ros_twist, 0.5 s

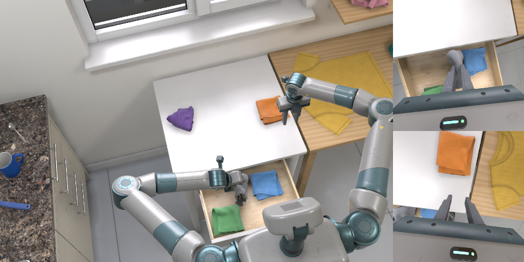R 677 -249 892, 0 0 -100, 0 -100 0, 42. L 490 40 795, 25 -40 -88, -11 -92 38, 15. Base. Camera -280 254 2536, 52 -5 -85, -22 -97 -8

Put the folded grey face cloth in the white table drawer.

right_twist: {linear: {x: 0.000, y: 0.000, z: 0.000}, angular: {x: 0.00, y: 0.00, z: 0.00}}
right_gripper: {position: 0.042}
left_twist: {linear: {x: 0.004, y: 0.064, z: -0.057}, angular: {x: -0.06, y: 0.00, z: -0.01}}
left_gripper: {position: 0.010}
cmd_vel: {linear: {x: 0.000, y: 0.000}, angular: {z: 0.000}}
